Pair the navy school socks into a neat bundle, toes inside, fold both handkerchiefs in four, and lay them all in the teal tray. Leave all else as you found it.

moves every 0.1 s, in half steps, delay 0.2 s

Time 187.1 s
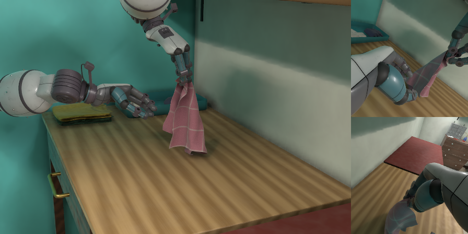C518 R505575576529595512542498409000t517553653i530561654m506565655e476491488 L476604578582548469464501407037t522471653i530413654m506414655e317601610

L517520476496486507500e548504502
L520522471496480507500e563502502
L519524468496474505500e573500502
L517516468497470501500e582496502
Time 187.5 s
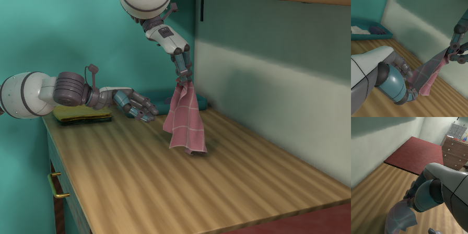C518 R505574576529595512542498409000t517553653i530561654m506565655e476491488 L478607575583550474471498404037t522471653i530413654m506414655e322601611

L512510470500470500500e586494502
L506504475501470496500e583492503
L503496480502472494500e577490503
L501490484505476491500e569488502
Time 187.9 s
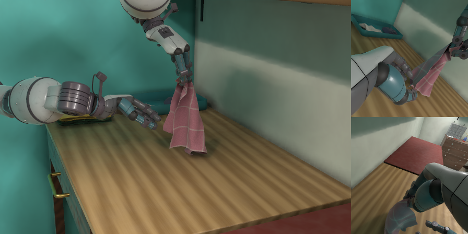C518 R505575576529595511542498409000t517553653i530561654m506565655e476491488 L481610570586550491491497400037t522471653i530413654m506414655e337600611

L500490487504480493500e555488500
L498494493504486495500e536492500
hold
hold
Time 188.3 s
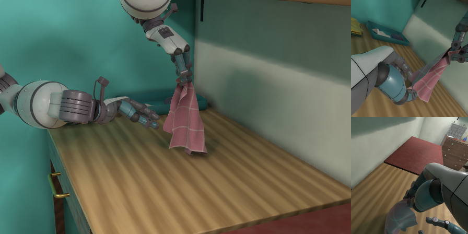C518 R505575576529595511542498409000t517553653i530561654m506565655e477491488 L481608567589545506507500400037t522471653i530413654m506414655e350598611

L500500500500500500500
hold
hold
hold
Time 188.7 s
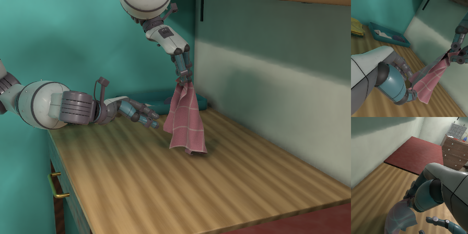C518 R505574576529595512542498409000t517553653i530561654m506565655e476491488 L481608567590544508508500400037t522471653i530413654m506414655e352598611

hold
hold
hold
hold
hold
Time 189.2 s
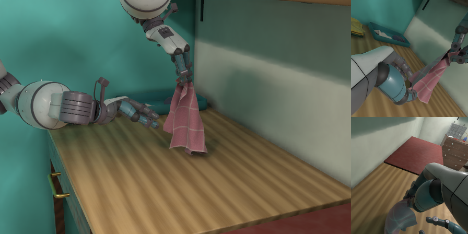C518 R505574576529595512542498409000t517553653i530561654m506565655e476491488 L481608567590544508508500400037t522471653i530413654m506414655e352598611

L514504509e498506489
L528510516e493512477
L537514521e501510479
L537514521e511502491
L535514520e517496499
L533512520e518494502
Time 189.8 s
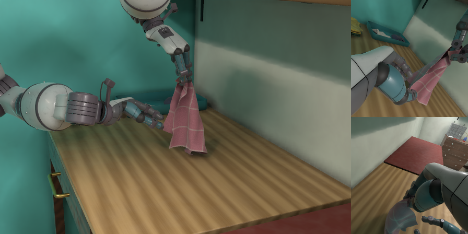C518 R505574576529595512542498409000t517553653i530561654m506565655e476491488 L485609569589544508508500400037t522471653i530413654m506414655e352600608

L521506512
L509504505
hold
hold
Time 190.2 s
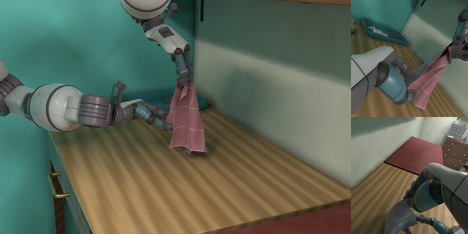C518 R505574576529595512542498409000t517553653i530561654m506565655e476491488 L492612574590544508509500400037t522471653i530413654m506414655e355599608

hold
hold
hold
hold
hold
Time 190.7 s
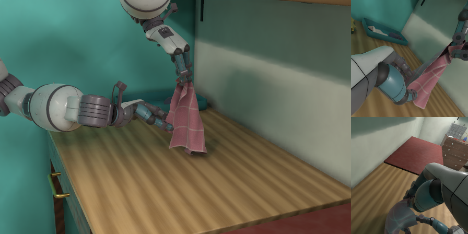C518 R505574576529595512542498409000t517553653i530561654m506565655e476491488 L492612573590544508508500400037t522471653i530413654m506414655e355599608

Lt500498500i500499500m500501500
Lt500495500i500503500m500504500
Lt500494500m500505500
Lt500495500i500504500m500505500
Lt500496500i500504500m500505500
L501500498t500496500i500504500m500505500
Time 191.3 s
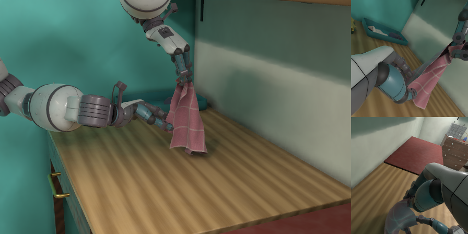C518 R505574576529595512542498409000t517553653i530561654m506565655e476491488 L492612574590544508508500400030t522467653i530415654m506417655e355599608

Lt500496500i500504500m500505500
Lt499496500i500504500m500505500
Lt499496500i500504500m500505500
Lt500495500i500504500m500506500
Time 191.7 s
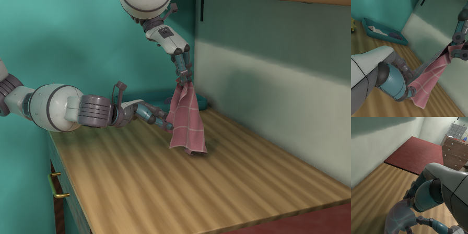C518 R505574576529595512542498409000t517553653i530561654m506565655e476491488 L492612573590544508508500400021t522462653i530420654m506423655e355599608

Lt500495500i500504500m500506500
Lt500495500i500504501m500506500
Lt500495500i500504501m500506500
Lt500495500i500506500m500506500
